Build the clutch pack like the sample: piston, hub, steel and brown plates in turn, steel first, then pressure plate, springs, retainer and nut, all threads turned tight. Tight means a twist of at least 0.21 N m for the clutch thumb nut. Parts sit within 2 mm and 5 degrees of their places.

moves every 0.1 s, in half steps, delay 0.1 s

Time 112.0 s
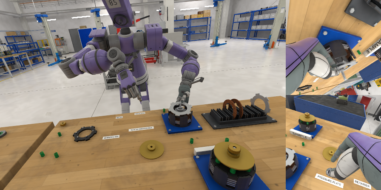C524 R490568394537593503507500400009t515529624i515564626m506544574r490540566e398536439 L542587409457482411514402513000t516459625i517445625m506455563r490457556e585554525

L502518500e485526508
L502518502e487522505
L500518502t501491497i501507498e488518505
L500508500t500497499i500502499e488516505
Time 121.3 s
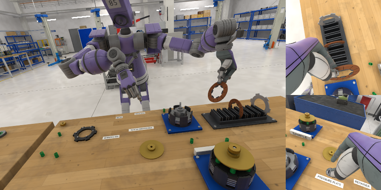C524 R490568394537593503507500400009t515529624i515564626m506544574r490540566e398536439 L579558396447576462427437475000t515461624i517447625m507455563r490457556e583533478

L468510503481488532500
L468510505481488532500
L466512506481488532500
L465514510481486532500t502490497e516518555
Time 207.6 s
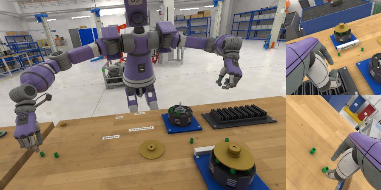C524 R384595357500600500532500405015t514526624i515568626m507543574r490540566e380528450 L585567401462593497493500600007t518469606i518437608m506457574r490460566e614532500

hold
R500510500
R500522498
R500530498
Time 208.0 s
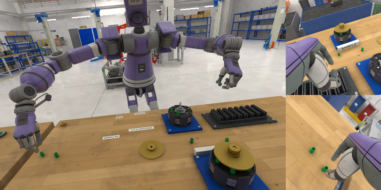C524 R384597357500600500532500405015t514526624i515568626m507543574r490540566e381529449 L585567401462593497493500600007t518469606i518437608m506457574r490460566e614532500

R500530498
R500528500
R500526500
R502518500
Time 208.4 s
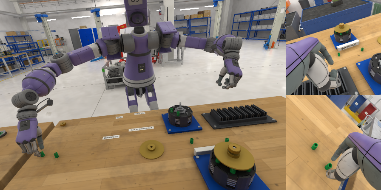C524 R384602356500600500532500405015t514526624i515568626m507543574r490540566e382531448 L585567401462593497493500600007t518469606i518437608m506457574r490460566e614532500

hold
R500500500
Rt500503500i500496500
Rt500505500i500493500
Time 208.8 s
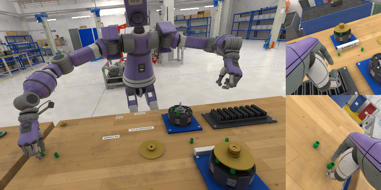C524 R384604356500600500532500405014t515526624i515567626m507543574r490540566e383532448 L585567401462593497493500600007t518469606i518437608m506457574r490460566e614532500

Rt500505500
Rt501505500i501493500
Rt500504500i501493500
Rt500504500i501493500
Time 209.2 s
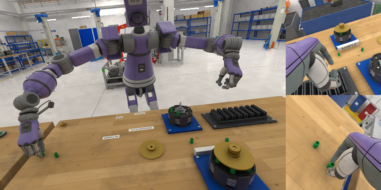C524 R384604356500600500532500405004t515532624i516559626m507543574r490540566e383532448 L585567401462593497493500600007t518469606i518437608m506457574r490460566e614532500

Rt500501500i500496499
Rt501505498i501494497m500500499r500500499
Rt501510497i501491496m500500497r500500497
hold
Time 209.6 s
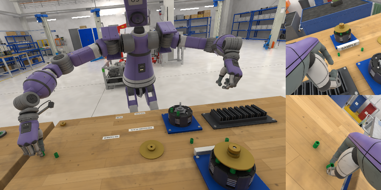C524 R384604356500600500532500405002t515532624i516556625m507543573r490540565e383532448 L585567401462593497493500600007t518469606i518437608m506457574r490460566e614532500

Rm500500497r500500497
Rm500500497r500500497
Rm500500497
Rm500500497r500500497
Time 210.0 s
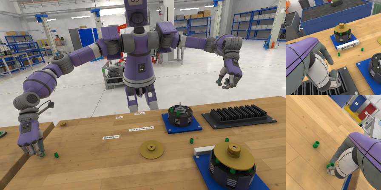C524 R384604356500600500532500405002t515533624i516556625m507544569r490540561e383532448 L585567401462593497493500600007t518469606i518437608m506457574r490460566e614532500

hold
R500496500t502509497m500500497r500501497
R504478502
R515456504m500500497r500501498
R543448511
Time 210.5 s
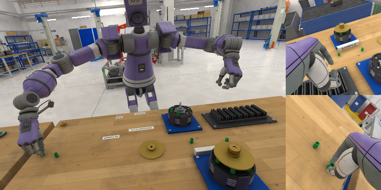C524 R385601357500600500532500405002t515533624i516556625m507544566r490541558e381530449 L585567401462593497493500600007t518469606i518437608m506457574r490460566e614532500

R570450519
R591462525t501508498m500501498r500501499
R599472528
R606480529
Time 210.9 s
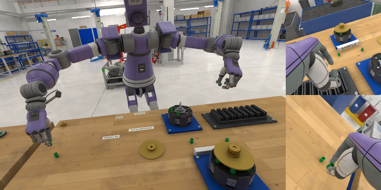C524 R400592361499600500532500405002t515533624i516556625m507544563r490542556e378525454 L585567401462593497493500600007t518469606i518437608m506457574r490460566e614532500

R606482529
R608484529
R608482529e510498483
R606482529
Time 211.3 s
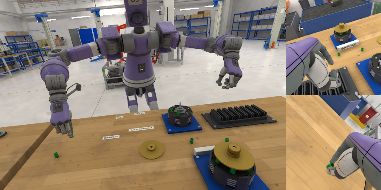C524 R422588366499600499532500405003t515533624i516556625m507545563r490542556e378524452 L585567401462593497493500600007t518469606i518437608m506457574r490460566e614532500

R608482529
R606486529
R606484529
R606482529
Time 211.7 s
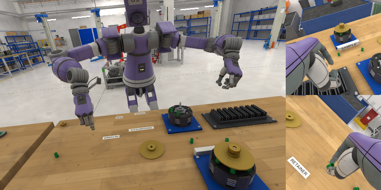C524 R443585372500600500532500405003t515533624i516556625m507545563r490542556e383527446 L585567401462593497493500600007t518469606i518437608m506457574r490460566e614532500

R606482529
R605482527e547512451
R608482529
R608484529
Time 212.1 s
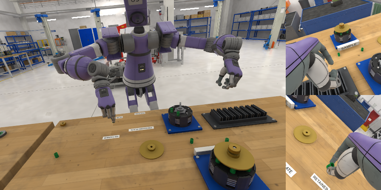C524 R466581377500600500532500405003t515533624i516556625m507545563r490542556e393530436 L585567401462593497493500600007t518469606i518437608m506457574r490460566e614532500

R604484529
R608482529
R608482531e583508451
R606484529e588502454
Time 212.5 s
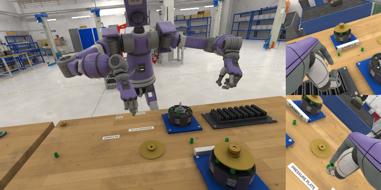C524 R487578383500600500532500405003t515533624i516556625m507545563r490542556e408533425 L585567401462593497493500600007t518469606i518437608m506457574r490460566e614532500

R606482529e594502460
R604484529t502509498i501492498r500501500e597504466
R604484529e600500471
R606484531e604498479
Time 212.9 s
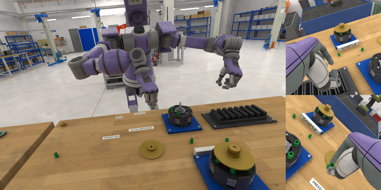C524 R509574388500600500532500405002t515533624i516556626m507545563r490543556e428533417 L585568401463593497493500600007t518469606i518437608m506457574r490460566e614532500

R608480529e607494487
R608482529e608494493
R601488527e602494499
R593500526e591498506
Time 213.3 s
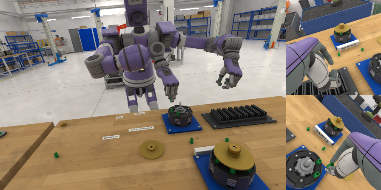C524 R531571394499600500532500405002t516533624i516557626m507545563r490543556e450532415 L585568401462593497493500600007t518469606i518437608m506457574r490460566e614532500

R583514523e580504514
R558534516e554516514
R535548510e532522513
R517554504
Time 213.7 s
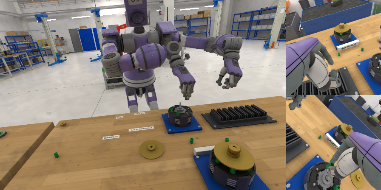C524 R546575398499600500532500405002t516533624i516557626m507545563r490543556e463535417 L585567401462593497493500600007t518469606i518437608m506457574r490460566e614532500

R506546501
R500530500
hold
R500500500
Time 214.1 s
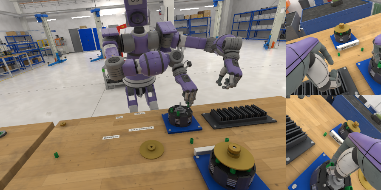C524 R547583398500600500532500405002t516533624i516557626m507545563r490543556e463538419 L585567401462593497493500600007t518469606i518437608m506457574r490460566e614532500

hold
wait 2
R500502500494500503500
R500506500490500503500t500508498i502491497
R502510500492500503500
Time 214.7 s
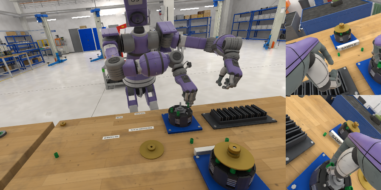C524 R547583398498600496532497405002t516533624i516557626m507545563r490543556e464538419 L585567401462593497493500600007t518469606i518437608m506457574r490460566e614532500

R502514500
R500518500
R498518500t501507498i500494498
Rt500502499i500498499
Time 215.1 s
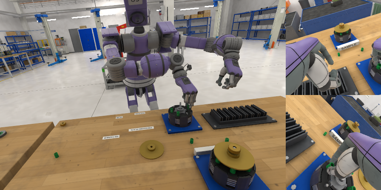C524 R548587398498600495532496405002t515533624i517556626m507545563r490543556e464540419 L585567401462593497493500600007t518469606i518437608m506457574r490460566e614532500

R500504500t500499500i500501500
Rt500498500
Rt500498500i500502500
Rt500498500i500502500
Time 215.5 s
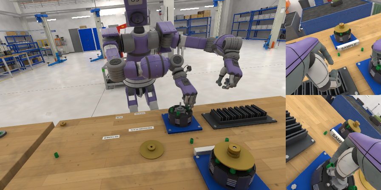C524 R548587398498600495532496405005t514531624i516558626m507545563r490543556e464540419 L585567401462593497493500600007t518469606i518437608m506457574r490460566e614532500

Rt500495500i499507500m500500502r500499501
Rt501496500i499507500r500499505
Rt501499500m500499507r500497507
Rm500499504r500498507
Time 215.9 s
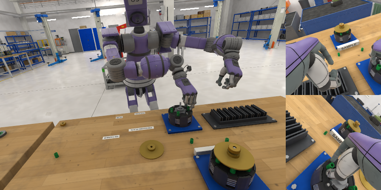C524 R548587398498600495532496405013t515527624i516565626m507544566r490542560e464540419 L585567401462593497493500600007t518469606i518437608m506457574r490460566e614532500

Rm499499507r500499505
Rm499500505
Rm500500505
Rr500500501
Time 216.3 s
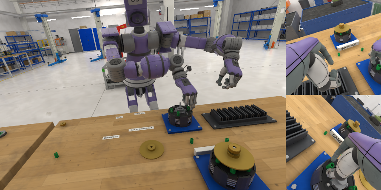C524 R548587398498600495532496405012t515528624i516566626m506543573r490541565e464540419 L585567401462593497493500600007t518469606i518437608m506457574r490460566e614532500

hold
R500496500
R500474500
R496450498t500498500i500502499
R475430491498504500500t500497500e480462484
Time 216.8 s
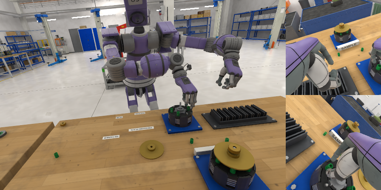C524 R547582398498600495532496405012t515528624i516566626m507543574r490540566e464538419 L585567401462593497493500600007t518469606i518437608m506457574r490460566e614532500

R448430483500510500500e460462480
R419452472500516498500i499501500e436478481
R400484466502520500500e418496487
R392508463502522500500e411508493
